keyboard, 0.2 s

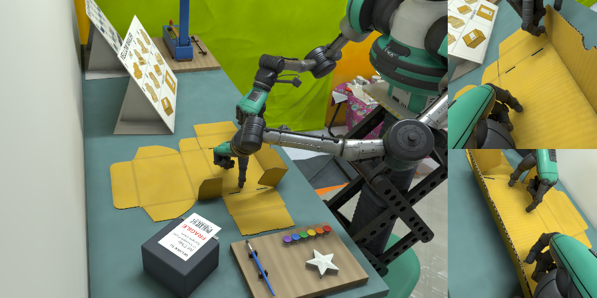R 120 658 1074, 0 100 -1, -58 -1 -81, 31, tips 16 15 107, 16 78 108, 6 44 74, -10 40 66, -21 39 60. L 56 672 871, 0 100 0, 43 0 -90, 49, tips 15 -3 124, 15 -89 126, 6 -44 74, -10 -40 66, -22 -39 60. Base. Camera 689, 2 56 83, 100 -4 0

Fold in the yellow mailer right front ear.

R> f1 w1 L> f1 z3 index 0 -2 0
